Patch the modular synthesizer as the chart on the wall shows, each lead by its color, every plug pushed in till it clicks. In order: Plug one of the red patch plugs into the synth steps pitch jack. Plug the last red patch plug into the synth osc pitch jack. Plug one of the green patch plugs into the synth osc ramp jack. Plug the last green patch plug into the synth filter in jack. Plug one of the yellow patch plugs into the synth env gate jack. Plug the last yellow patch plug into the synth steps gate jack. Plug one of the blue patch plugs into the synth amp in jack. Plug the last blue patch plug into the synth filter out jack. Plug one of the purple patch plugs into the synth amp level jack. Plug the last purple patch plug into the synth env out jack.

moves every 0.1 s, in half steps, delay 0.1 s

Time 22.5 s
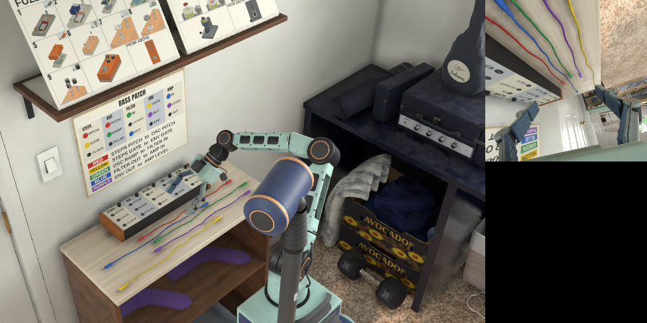C538 R445850639437566459556502417119e568788631

R455512484502492499460
R456512483502492499460e455514522
R456514483501492497460
R457516485501492497460
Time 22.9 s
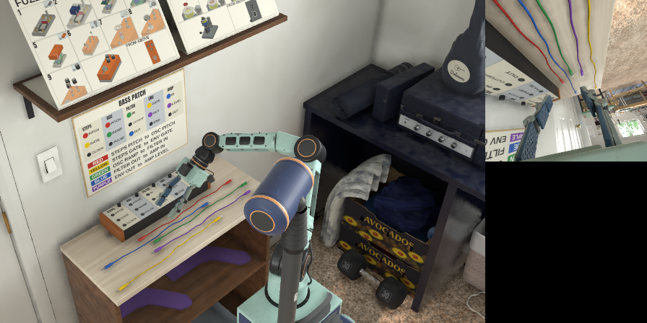C538 R435853635441567455562502422061e557790636

R457518485502490499473
R460524486500490500500
R463530487500490500500
R468534489502490499500
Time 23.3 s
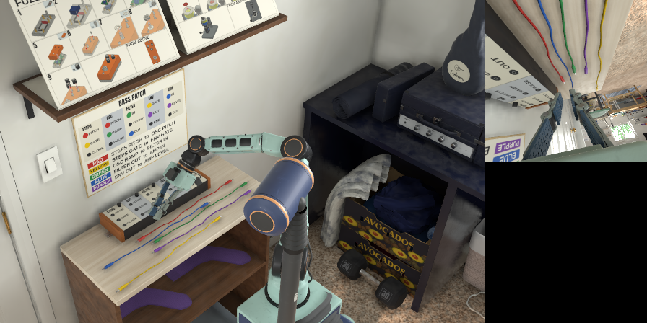C538 R425858631447568450569501427020e544795641

R473538491502492499500
R484538494502496499500e478524515
R492532497502498499500
R498518501
